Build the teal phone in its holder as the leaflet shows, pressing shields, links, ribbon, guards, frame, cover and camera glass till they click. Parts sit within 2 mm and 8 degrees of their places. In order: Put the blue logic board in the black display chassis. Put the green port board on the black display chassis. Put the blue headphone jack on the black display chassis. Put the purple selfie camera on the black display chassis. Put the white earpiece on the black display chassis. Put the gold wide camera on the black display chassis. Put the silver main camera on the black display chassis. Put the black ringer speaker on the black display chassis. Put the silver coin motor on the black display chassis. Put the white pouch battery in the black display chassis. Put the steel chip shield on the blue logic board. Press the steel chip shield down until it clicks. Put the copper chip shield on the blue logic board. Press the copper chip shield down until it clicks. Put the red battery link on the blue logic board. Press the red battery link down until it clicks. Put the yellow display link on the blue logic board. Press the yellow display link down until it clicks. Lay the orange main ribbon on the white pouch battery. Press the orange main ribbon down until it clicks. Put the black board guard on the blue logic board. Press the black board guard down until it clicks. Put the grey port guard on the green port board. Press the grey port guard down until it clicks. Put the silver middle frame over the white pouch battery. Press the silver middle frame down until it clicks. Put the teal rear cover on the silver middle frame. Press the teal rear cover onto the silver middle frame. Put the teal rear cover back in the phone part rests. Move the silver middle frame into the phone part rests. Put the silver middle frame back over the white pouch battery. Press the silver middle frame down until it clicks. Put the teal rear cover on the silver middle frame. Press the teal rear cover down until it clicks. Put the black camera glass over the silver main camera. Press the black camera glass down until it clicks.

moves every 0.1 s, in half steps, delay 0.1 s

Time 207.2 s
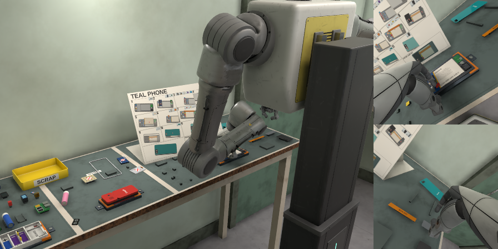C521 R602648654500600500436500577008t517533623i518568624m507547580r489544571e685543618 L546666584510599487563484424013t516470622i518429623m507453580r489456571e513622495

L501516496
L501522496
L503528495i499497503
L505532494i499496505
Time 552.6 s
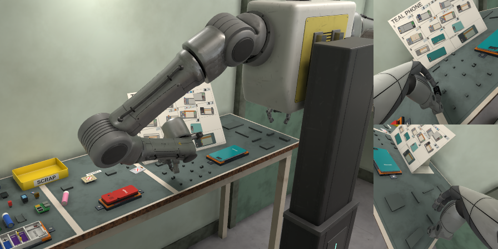C521 R612649650501600500410501543048t513519634i526583636m507582636r489544571e691540613 L495659547510599507549501413011t517468622i518429624m507453576r489456567e459593449

L583498573500486500500e557580591
L583498573500486500500e564572593
L581500574502488499500e568564592
L581498574502488499500e572556593
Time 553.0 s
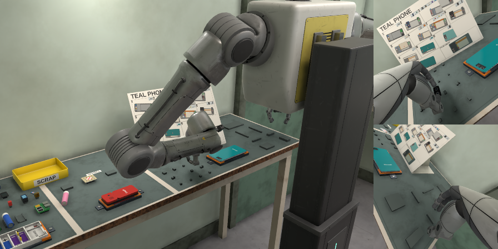C521 R612649650501600500410501543048t513519634i526583636m507582636r489544571e691540613 L512659562509599507557501418011t517468622i518429624m507453576r489456567e472608467

L583498573500486500500e579550595
L582498571500486500500e583540594
L580500570502488499500e583532588
L561506555502490501500e566520566
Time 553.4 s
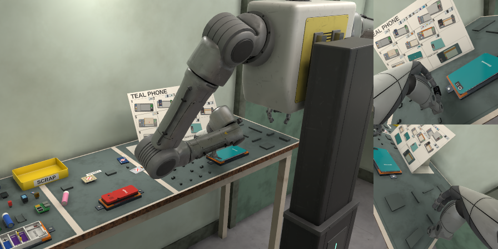C521 R613649651501600500410501543048t513519634i526583636m507582636r489544571e691540613 L530659577508599508565501424011t517468622i518429624m507453576r489456567e489617486

L540512534
L519514515
L507514502
L499510496
